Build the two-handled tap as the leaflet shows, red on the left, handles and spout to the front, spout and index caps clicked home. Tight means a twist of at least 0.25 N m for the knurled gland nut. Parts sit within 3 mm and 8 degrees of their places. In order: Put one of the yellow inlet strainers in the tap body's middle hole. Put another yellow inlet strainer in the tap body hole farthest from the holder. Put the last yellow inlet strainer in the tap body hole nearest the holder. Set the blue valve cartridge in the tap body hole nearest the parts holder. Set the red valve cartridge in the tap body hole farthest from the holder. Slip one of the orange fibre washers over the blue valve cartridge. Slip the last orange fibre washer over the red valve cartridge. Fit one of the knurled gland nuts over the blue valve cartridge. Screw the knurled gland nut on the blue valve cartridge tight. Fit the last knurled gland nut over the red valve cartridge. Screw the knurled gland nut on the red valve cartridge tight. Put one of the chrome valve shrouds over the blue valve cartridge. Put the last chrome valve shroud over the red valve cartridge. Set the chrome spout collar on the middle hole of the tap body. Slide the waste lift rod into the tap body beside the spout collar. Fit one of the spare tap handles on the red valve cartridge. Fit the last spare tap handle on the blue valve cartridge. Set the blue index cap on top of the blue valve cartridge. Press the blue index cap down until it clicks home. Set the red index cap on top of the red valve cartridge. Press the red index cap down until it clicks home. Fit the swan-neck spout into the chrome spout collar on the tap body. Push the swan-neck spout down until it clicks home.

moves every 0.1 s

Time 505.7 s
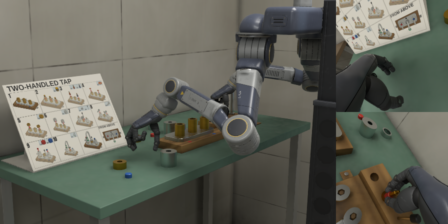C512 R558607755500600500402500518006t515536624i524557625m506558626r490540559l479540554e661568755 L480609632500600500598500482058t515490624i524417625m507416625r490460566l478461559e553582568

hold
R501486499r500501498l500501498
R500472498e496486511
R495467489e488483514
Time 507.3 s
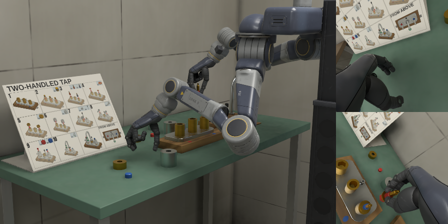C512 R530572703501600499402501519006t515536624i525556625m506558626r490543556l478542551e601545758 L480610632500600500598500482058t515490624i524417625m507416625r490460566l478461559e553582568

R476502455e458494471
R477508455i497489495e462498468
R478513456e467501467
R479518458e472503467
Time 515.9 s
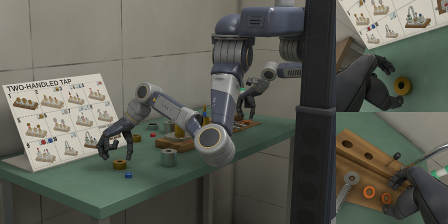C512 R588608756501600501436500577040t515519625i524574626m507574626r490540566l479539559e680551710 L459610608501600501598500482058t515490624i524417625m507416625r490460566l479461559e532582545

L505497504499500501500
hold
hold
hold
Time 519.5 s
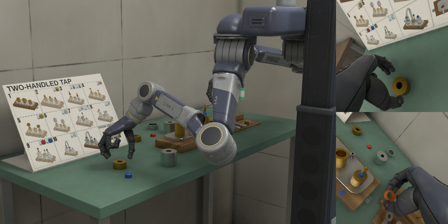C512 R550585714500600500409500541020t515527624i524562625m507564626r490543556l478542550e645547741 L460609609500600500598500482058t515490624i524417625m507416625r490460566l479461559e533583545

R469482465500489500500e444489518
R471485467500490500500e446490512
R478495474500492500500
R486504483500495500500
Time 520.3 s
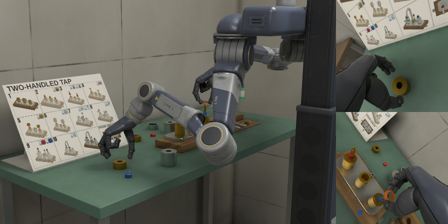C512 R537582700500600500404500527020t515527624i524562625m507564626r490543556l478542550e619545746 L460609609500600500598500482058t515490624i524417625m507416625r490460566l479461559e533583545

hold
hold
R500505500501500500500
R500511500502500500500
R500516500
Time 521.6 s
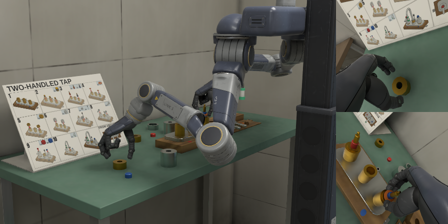C512 R537595700500600501404500527020t515527624i524562625m507564626r490543556l478542550e621551744 L460610609500600500598500482058t515490624i524417625m507416625r490460566l479461559e533583545

R501501500t500499500i500501500m500501500
Rt500498500i500502500m500502500
Rt500497500i500503500m500503500
Rt500496500i500504500m500505500
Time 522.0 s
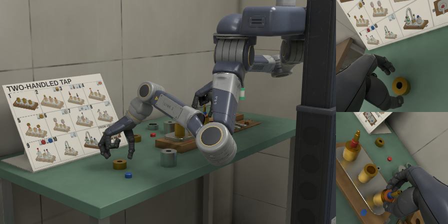C512 R537595700500600501404500527025t515525624i524564625m506566626r490543556l478542550e622552744 L460610609500600500598500482058t515490624i524417625m507416625r490460566l479461559e533583545

Ri500506500m500505500r500498504l500499503
Rt500499500r500499504
Rr500498507l501498506
Rl500499503
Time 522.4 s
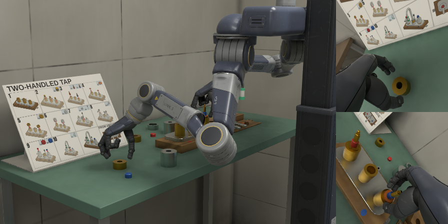C512 R537595700500600501404500527032t515522624i524570625m506571626r490541560l478540554e622552744 L460610609500600500598500482058t515490624i524417625m507416625r490460566l479461559e533583545

Rr500500504
Rr500500502l500500502
Rr500500502
Rr500500502
Rr500500502l501500502
hold
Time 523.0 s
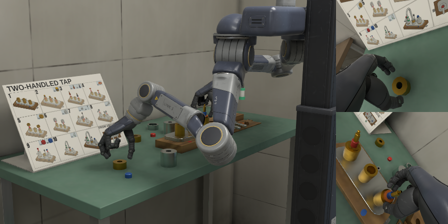C512 R537595700500600501404500527032t515523624i524570625m506571626r490541566l479539559e622552744 L460610609500600500598500482058t515490624i524417625m507416625r490460566l479461559e533583545

hold
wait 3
R502488501
R505478504500501500500t500496500i500504500m500504500
R515485514500506500500e518490502
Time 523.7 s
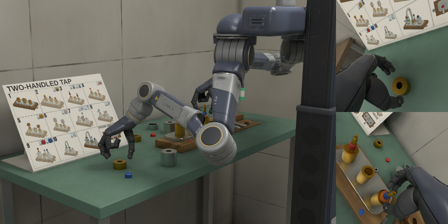C512 R537590701500600501404500528033t515522624i524571625m506571626r490541566l479539559e622549745 L460610609500600500598500482058t515490624i524417625m507416625r490460566l479461559e533583545

R526499525500510500500e538496497
R531508532500512500500e548502491
R533513533500512500500e552506485
R533515533500512500500e552504481
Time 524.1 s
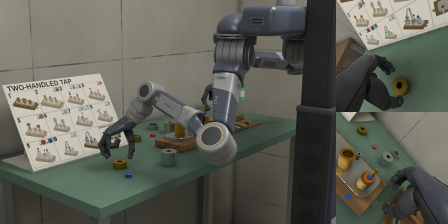C512 R550593714500600501410500544040t515519624i524574625m506575626r490541566l479539559e642549741 L460609609500600500598500482058t515490624i524417625m507416625r490460566l479461559e533582545

R532514533500512500500e549500479
R532514533500512500500
R533515533500512500500
R533515533500512500500
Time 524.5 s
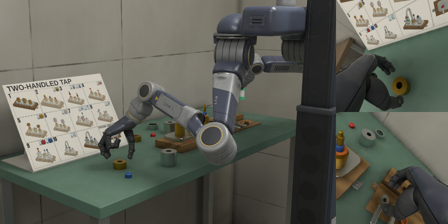C512 R564599729500600501420500560040t515519624i524574625m506575626r490541566l479539559e663550730 L460610609500600500598500482058t515490624i524417625m507416625r490460566l479461559e533583545

R532515533500513500500e530497475
R531514533500513500500
R530514531500511500500
R524513524500509500500
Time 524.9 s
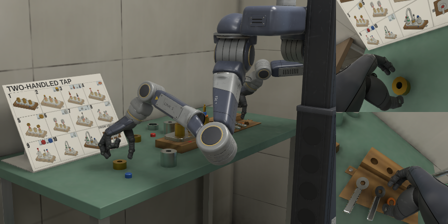C512 R578606744500600500432500574040t515519624i524574625m506575626r490541566l479539559e674549719 L460610609500600500598500482058t515490624i524417625m507416625r490460566l479461559e533582545

R517510516500506500500
R509506508500503500500
hold
hold
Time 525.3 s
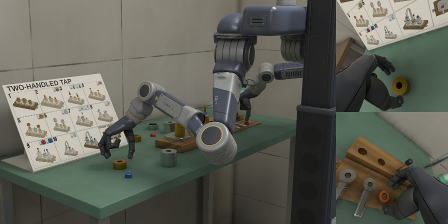C512 R582609749500600500437500577040t515519624i524574625m506575626r490541566l479539559e677550716 L460610609500600500598500482058t515490624i524417625m507416625r490460566l479461559e533582546

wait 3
R500499499
hold
R500499499
hold
hold
R500505498
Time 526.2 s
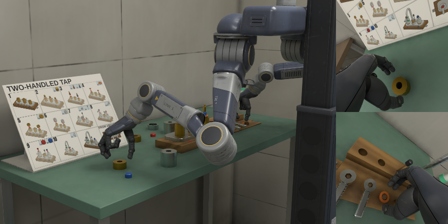C512 R582609748500600500437500577040t515519624i524574625m506575626r490541566l479539559e676550716 L460610609500600500598500482058t515490624i524417625m507416625r490460566l479461559e533582546

R499510497t500505500i499496500m500495500
R500512498t500506500i499495500m500494500
R501511499i500495500
R501506500t500505500i500495500m500494500
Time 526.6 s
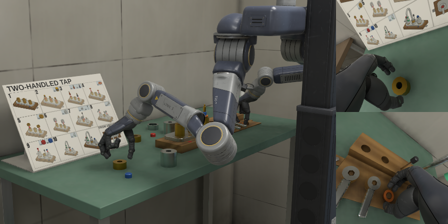C512 R581614748500600500437500577030t515524624i523570625m506569626r490541566l479539559e676553715 L460610609500600500598500482058t515490624i524417625m507416625r490460566l479461559e533582546

Rt500504500i500495500m500494500
Rt500504500i500495500m500494500
Rt500501500i500495500
Rt500499500i500495500m500500499
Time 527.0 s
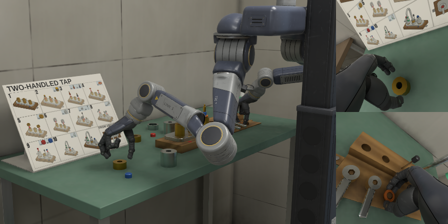C512 R581614748500600500437500577023t515526625i524564625m506565626r490541566l479539559e676554715 L460610609500600500598500482058t515490624i524417625m507416625r490460566l479461559e533582546

Ri500495500m500500499
Rt501505499i500499500m500496499
Rt501511498i499498499m500494499r500500498l500500499
Rt501512497i499497498m500494498r500500497l500500497
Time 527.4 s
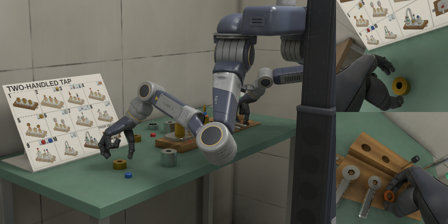C512 R581614748500600500437500577021t515526624i524563626m507564626r490541566l479539559e676554715 L460610609500600500598500482058t515490624i524417625m507416625r490460566l479461559e533582546

Rm499494498l501500497
R500493498i499495499m499493498r500500497
R498480497500499500500t501510498r500500497l501501498
R491472489500497500500m500493497l500500498e499484513
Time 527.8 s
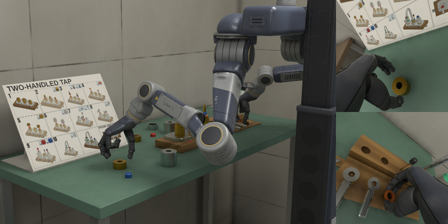C512 R581610747500600500436500577020t515528624i523563626m506564626r490541562l479540556e676552716 L460609609500600500598500482058t515490624i524417625m507416625r490460566l479461559e533582546

R481471478500493500500t500511498m500493497r500500497l500500498
R473472469500490500500t500512497l500500498
R470474466500489500500r500501497l500501498
R469475465500489500500t500513497l500501498e470493531
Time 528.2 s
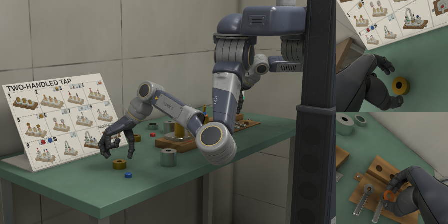C512 R570598735500600500427500568020t515527625i523562626m506563626r490541559l479540553e668548726 L460610609500600500598500482058t515490624i524417625m507416625r490460566l479461559e533583545

R469475465500489500500i500495498r500501497l500501498
R469475464500489500500m500493497r500501498
R469476465500488500500l500501499
R469476465500488500500t500513497r500501499e448489526
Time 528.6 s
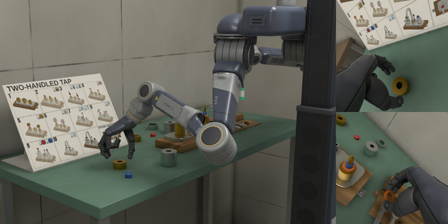C512 R556587720500600501416500554020t515527625i524562625m506563626r490542557l478541551e649545739 L460610609500600500598500482058t515490624i524417625m507416625r490460566l479461559e533583545

R470475465500489500500t500514496m500492497r500501499e446485523
R469477464499489501500e444487516
R467481463499488501500e443487511
R467487462500488500500
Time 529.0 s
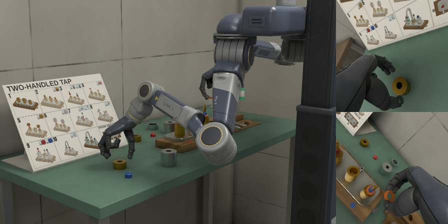C512 R542577704500600500408500538020t515527624i524562625m507563626r490543556l478542551e624539747 L460610609500600500598500482058t515490624i524417625m507416625r490460566l479461559e533583545

R466493461500488500500
R466498461500487500500
R466502461500487501500e450498490
R466506461500487501500e453498487
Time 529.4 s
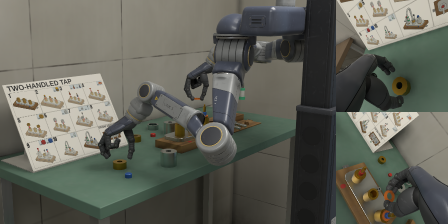C512 R526576687500600500402500520020t515527624i524562625m507563626r490543556l478542551e599537744 L460610609500600500598500482058t515490624i524417625m507416625r490460566l479461559e533583545

R467509462500488500500e456502484
R472509467499490500500e465505484
R478508475499492501500e476505487
R487506484500494501500
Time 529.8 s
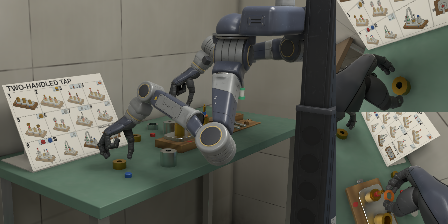C512 R513580672501600500400501504020t515527624i524562625m507563626r490543556l478542551e582538737 L460610609500600500598500482058t515490624i524417625m507416625r490460566l479461559e533583545

R496503494
hold
hold
hold
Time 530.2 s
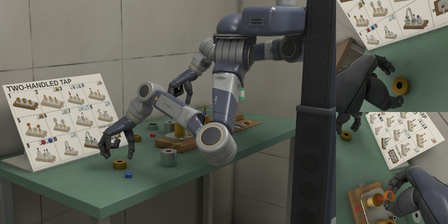C512 R512581670501600500400501501020t515527624i524562625m507563626r490543556l478542551e581538736 L460610609500600500598500482058t515490624i524417625m507416625r490460566l479461559e533583545

R501499500
Rt502514497
R502499501
hold
hold
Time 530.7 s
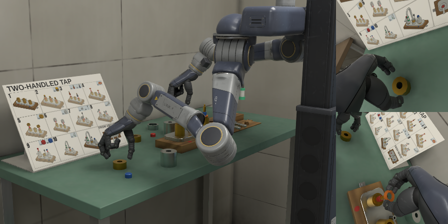C512 R512581671500600500400500501020t516527625i524562625m507563626r490543556l478542551e581538736 L460610609500600500598500482058t515490624i524417625m507416625r490460566l479461559e533583545

hold
R501504499502500501500
R500510498503500502500
R500516499502500501500
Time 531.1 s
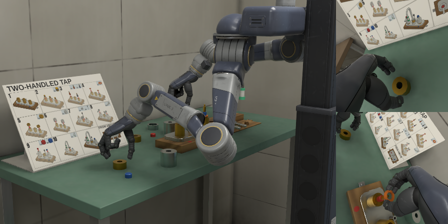C512 R511583670499600503400499501020t516527625i524562625m507563626r490543556l478542551e580539736 L460610609500600500598500482058t515490624i524417625m507416625r490460566l479461559e533583545

R501520500
R502517500
R502511500e501502500
R501508500e500502499
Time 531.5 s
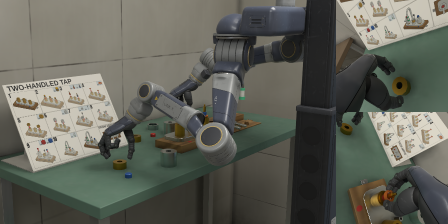C512 R511591670499600503400499501020t516527625i524562625m507563626r490543556l478542551e581543735 L460610609500600500598500482058t515490624i524417625m507416625r490460566l479461559e533583545

R501507500e501505499
R502508500t500514496m499491496e501504499
R502508500t500511497i499497499m499493497
R501505500t500504499i500499500m500498499
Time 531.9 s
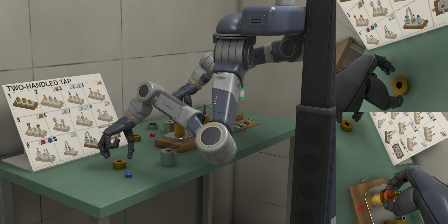C512 R511594670499600503400499501020t516527625i524562625m506563625r490543556l478542551e581544735 L460610609500600500598500482058t515490624i524417625m507416625r490460566l479461559e533583545

Rt500499500i500501500m501501500
Rt500498500i500502500m501502500
Rt500497500i500503500m500503500
Rt500496500i500504500m500504500
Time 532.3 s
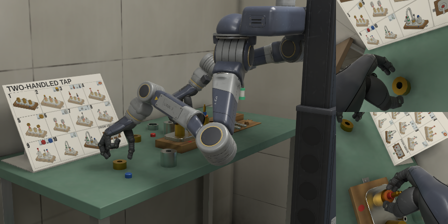C512 R511595670499600503400499501025t515525625i524564625m507566626r490543556l478542551e581545735 L460610609500600500598500482058t515490624i524417625m507416625r490460566l479461559e533583545

Ri500505500m499506500r500500503l500498504
Rt500499500i500504500m500504500r500499504l500499503
Ri500503500r500498507l501498506
Rr500499504
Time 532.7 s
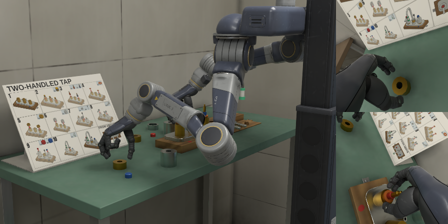C512 R511595670499600503400499501032t515522625i524569625m507571626r490542560l478540554e581545735 L460610609500600500598500482058t515490624i524417625m507416625r490460566l479461559e533583545

Rr499501503l500500503
Rr500500502l500500502
Rm499500500r500500502l500500502
hold
Rr500499501
R501498500r500499501
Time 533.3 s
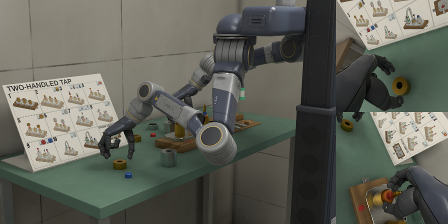C512 R511595670499600503400499501032t515523625i524570625m506571626r490541565l478539559e581545735 L460610609500600500598500482058t515490624i524417625m507416625r490460566l479461559e533583545

R501488501
R499479505t500497499i500504500m500503499r500500501
R493487519500502500500t500488499i500512500m500512499r500500501
R485501532500503500500t500488500i500513500m500512500e513498508
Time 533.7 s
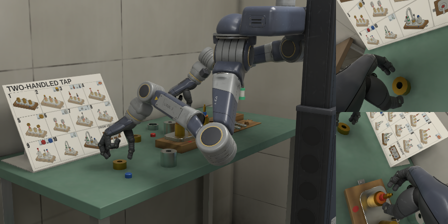C512 R509589674499600503400499502039t515519624i524574625m506574625r490540566l478539559e582542736 L460610609500600500598500482058t515490624i524417625m507416625r490460566l479461559e533583545

R479511538499504500500e512502506
R476517538499504500500e508505503
R472520532499504500500e500508498
R466520526499505501500e490509492
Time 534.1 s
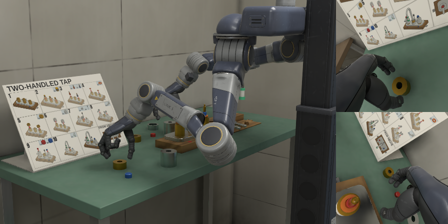C512 R500595688500600502400500508057t515510625i524583625m506583625r490540566l478539559e585544738 L460610609500600500598500482058t515490624i524417625m507416625r490460566l479461559e533583545

R461520515499505501500e478509485
R458519506500504500500e470508479
R457518499500504500500e468506475
R459517495499504501500e467505472
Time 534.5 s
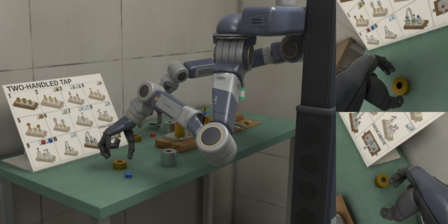C512 R479605694501600501401501515058t515510625i524584625m506583626r490540566l478539559e574547729 L460610609500600500598500482058t515490624i524417625m507416625r490460566l479461559e533583545

R467513494499503501500
R477508494500502501500
R488504496
hold
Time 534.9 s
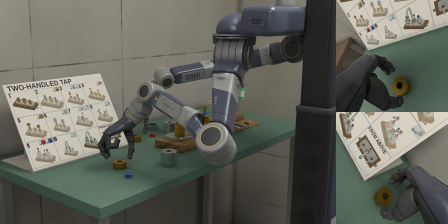C512 R468610692501600500402501518058t515510625i524584625m506583626r490540566l478539559e565548721 L460610609500600500598500482058t515490624i524417625m507416625r490460566l479461559e533583545

hold
hold
R502506499
R502512499t500505500i500495500m500496500
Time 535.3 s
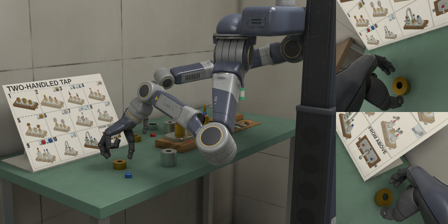C512 R468611692500600500402500518058t515510625i524584625m506583626r490540566l478539559e565549721 L460610609500600500598500482058t515490624i524417625m507416625r490460566l479461559e533583545

R502514499t500506500m500495500
R501512500500500501500i500495500m500495500
R501507500t500504500i500495500m500495500
Rt500504500i500495500m500495500
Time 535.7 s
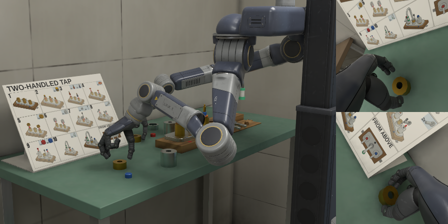C512 R468616692500600500402500518046t515516625i524578625m506578626r490540566l478539559e566552720 L460610609500600500598500482058t515490624i524417625m507416625r490460566l479461559e533583545

Ri500495500m500495500
Rt500499500i500495500m500495500
Ri499500500m500498500
Rt500511498i499496499m500496498r500500499
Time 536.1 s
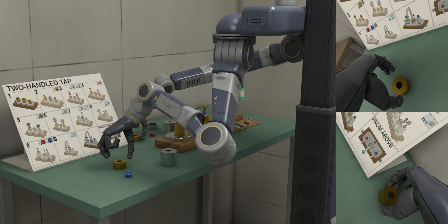C512 R468616692500600500402500518042t515516625i524573625m506573626r490540566l478539559e566552719 L460610609500600500598500482058t515490624i524417625m507416625r490460566l479461559e533583545

R502499500t501524495i499492498m500492497r500500497l501500498
Rt502531492i499487497m500488496
R502497500i499486497m500487496r500500497l501500497
R503485500500498500500i498485496m500485495r500500497
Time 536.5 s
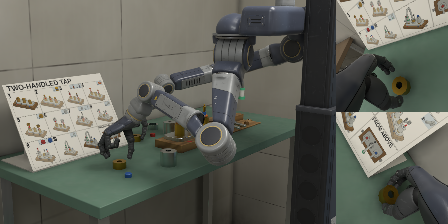C512 R468616692500600500402500518037t515520624i524573625m506573625r490540563l479540557e566552720 L460610609500600500598500482058t515490624i524417625m507416625r490460566l479461559e533583545

R507474501500494500500r500500497l500500498e505488511
R519472502500482500500i498485497r500500497l500500498e517488522
R529475504500471500500e526493527
R534478505499466500500t503529492m500486496r500500497l500501498e531497526
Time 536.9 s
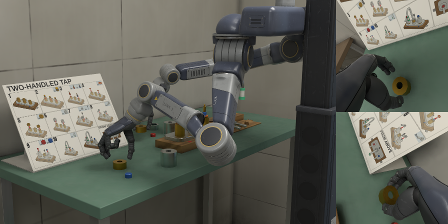C512 R475605693500600501400500493037t515520624i524573625m506572625r490540560l479540554e573548728 L460610609500600500598500482058t515490624i524417625m507416625r490460566l479461559e533583545

R535480504499464500500
R534480503500464500500r500501497l500501498
R534481503500464500500
R534481503499464500500
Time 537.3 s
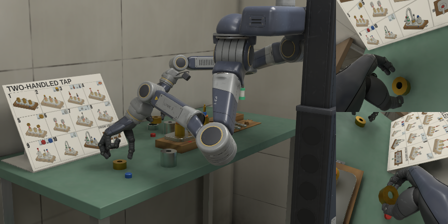C512 R490597695499600501418500443037t516520624i524572625m506572625r490541557l478541552e584549736 L460610609500600500598500482058t515490624i524417625m507416625r490460566l479461559e533583545

R534481503499464499500r499501499l500501499e508497505
R535481504500464499500e504493504
R535480504500465500500e501493503
R534480503500465499500r500502499e497492501
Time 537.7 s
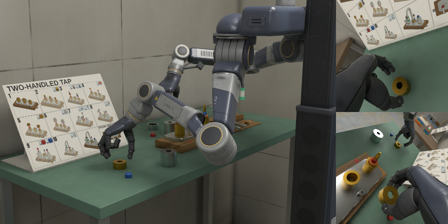C512 R505588696499600500459500409037t516520624i524572625m506572625r490542556l478542551e587547738 L460610609500600500598500482058t515490624i524417625m507416625r490460566l479461559e533583545

R534481503500464499500e494490500
R534481503499464499500e495489500
R535481504500464499500e495489500
R535481504500464499500e494486500
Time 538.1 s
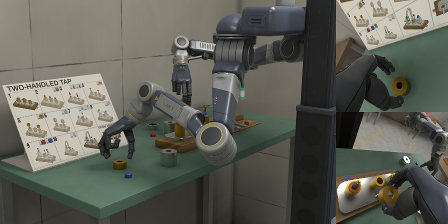C512 R519580698499600500512501401037t516520624i524572625m506572625r490543556l478542551e586542739 L460610609500600500598500482058t515490624i524417625m507416625r490460566l479461559e533583545

R534481503500464499500e496476502
R534484503500464499500e499464504
R533489503500467499500e501463504
R524503502500477499500e503477502
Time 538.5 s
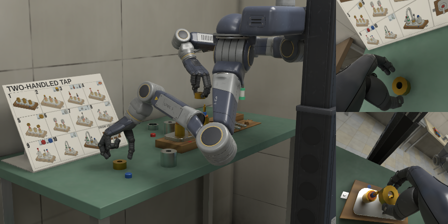C512 R534574700499600500561501421037t516520624i524572625m506572625r490543556l478542551e586529740 L460610609500600500598500482058t515490624i524417625m507416625r490460566l479461559e533583545

R513516501500487499500e500491500
R506514501e498497499
R502505500500499500500e500499500
Re500500500
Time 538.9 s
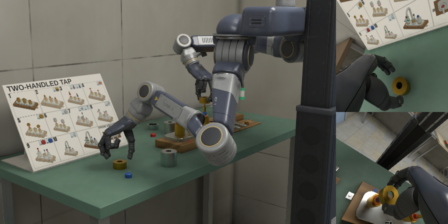C512 R537579700500600500570500428037t516520624i524572625m506572625r490543556l478542551e587527740 L460610609500600500598500482058t515490624i524417625m507416625r490460566l479461559e533583545

hold
hold
hold
R501506500e498496499
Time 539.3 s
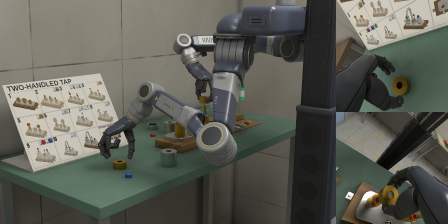C512 R537579700500600500570500428037t516520624i524572625m506572625r490543556l478542551e587527740 L460610609500600500598500482058t515490624i524417625m507416625r490460566l479461559e533582545

R501513500e498495499
R501517500499500500500e498499499
R501520500
R501520500
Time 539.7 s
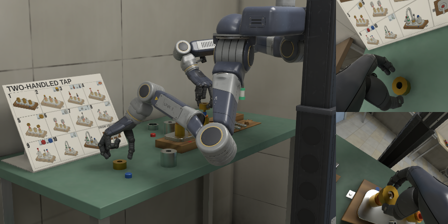C512 R537586700500600499570499428037t516520624i524572625m506572625r490543556l478542551e586527740 L460610609500600500598500482058t515490624i524417625m507416625r490460566l479461559e533583545

R501517500
R501512499
R501508499
R502507500
